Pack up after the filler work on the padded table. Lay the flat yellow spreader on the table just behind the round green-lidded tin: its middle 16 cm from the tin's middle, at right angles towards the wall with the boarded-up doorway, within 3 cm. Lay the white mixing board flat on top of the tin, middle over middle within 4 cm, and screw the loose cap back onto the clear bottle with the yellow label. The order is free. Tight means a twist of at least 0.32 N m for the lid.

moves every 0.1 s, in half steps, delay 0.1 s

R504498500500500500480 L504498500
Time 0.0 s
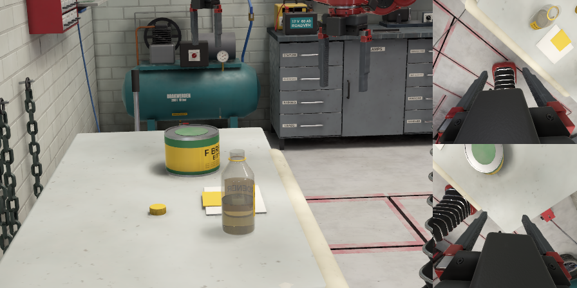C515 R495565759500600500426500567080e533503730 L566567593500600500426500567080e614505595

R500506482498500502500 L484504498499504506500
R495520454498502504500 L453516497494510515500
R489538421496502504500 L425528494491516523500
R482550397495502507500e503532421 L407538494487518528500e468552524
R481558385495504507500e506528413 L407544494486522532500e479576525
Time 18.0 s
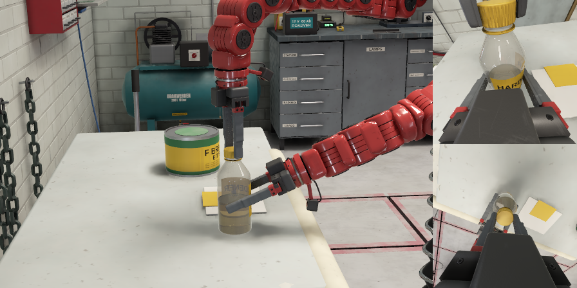C515 R510602599501600500470500595036e547520630 L506628598409541501501499600070e614583611

R502502504502634502500e498522500
R502502504500634502500e499522506
R502502504500634502500e500528504
R502502504500634502500e502526504
R502502504500634502500e502526504
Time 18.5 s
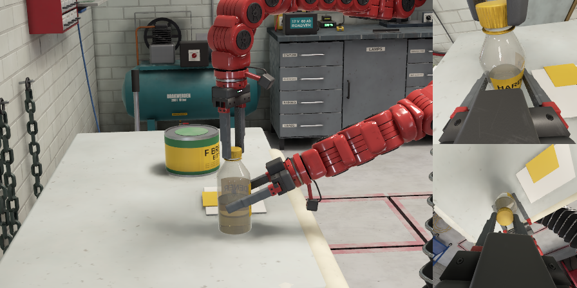C515 R510602598501600500568499574036e546521630 L506628599409541501501499600070e614583611

R504502504500632502500e502520504
R504502504500634502500
R504502504500628502500e502516500
R504502504500592502500
L504494498500496502490
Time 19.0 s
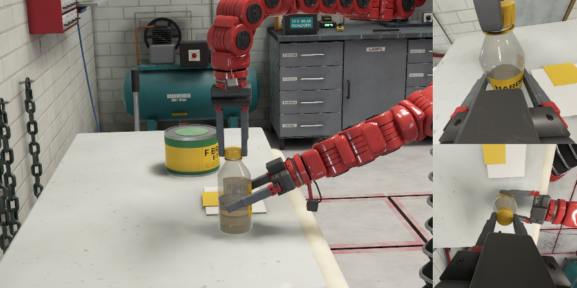C515 R510602598501600501598500482037e547522630 L506628599409541503503500600069e614584611

L504494496500492502490
Re496506500 L503494494500492502490
hold
hold
hold
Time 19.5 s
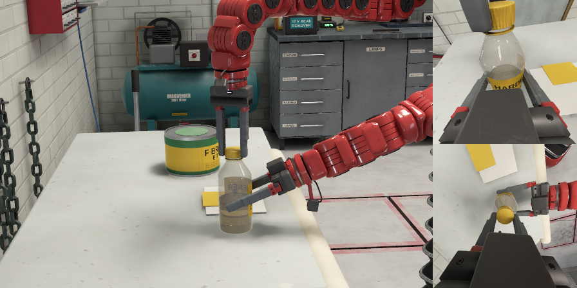C515 R510602598500600500594500465037e546523631 L506628600409541504504500600069e615584611

R505502506500508500520
Re502514500
Re502510500
Re502496498
R506494503498502500524e500488496 L505494506500502500511
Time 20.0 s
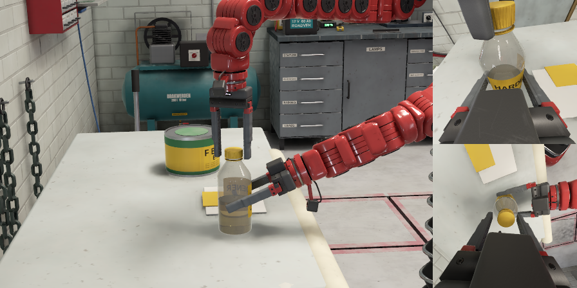C515 R509603598501600500593500462057e546525631 L506628598408540500500500600069e615584611

R504488502494496501500e494456503
R506480501490492501500e493432507
R506476503488490501500e493440513 L506496503
R504476502486490500500e496460515
R504476498486490500500e498470514
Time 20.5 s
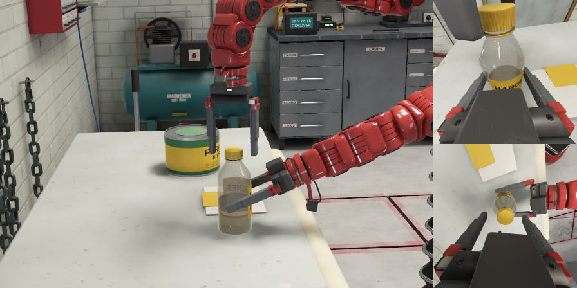C515 R510601598500600495594498466080e545513632 L506628599408540501501500600080e614584611

R501474492486490500500e503488508
R498478498486492502500e515502506
R499482506488492501500e517516506
R502488514490492501500e517514512
R501484512490492501500e511516511
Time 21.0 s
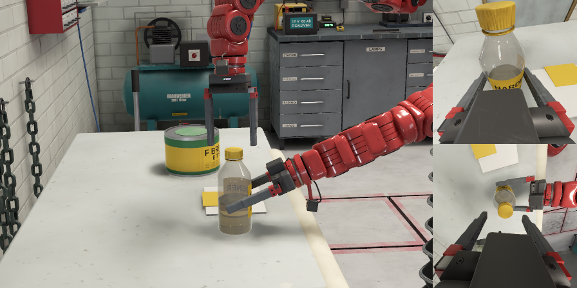C515 R509596598501599484596494473080e547508635 L506628598408540501501500600080e615584611

R501484510490492501500e511514511
R494486519486490502500e508520521
R482488538476484505500e501528546
R474492557468480506500e496536569 L516496502
R473498565467478508500e490544576 L537490506e535522520
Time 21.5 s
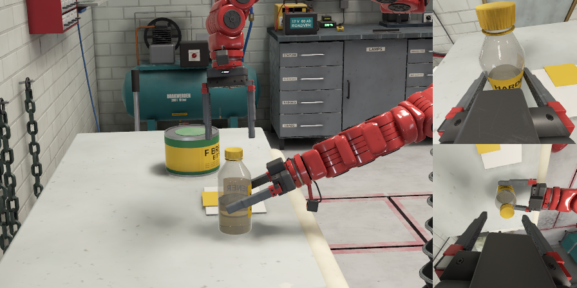C515 R507593603502595470598493484080e549511645 L506628598408540501501500600080e615585612

R475500561469474512500e488548568 L561486505
R484500540480452522500e492544539 L574480500
R494496517490428535500e495536513 L582482499500498500500
R502498502497408545500e500530496 L583472501500500498500
R504498498498400551500 L585454502499500494500
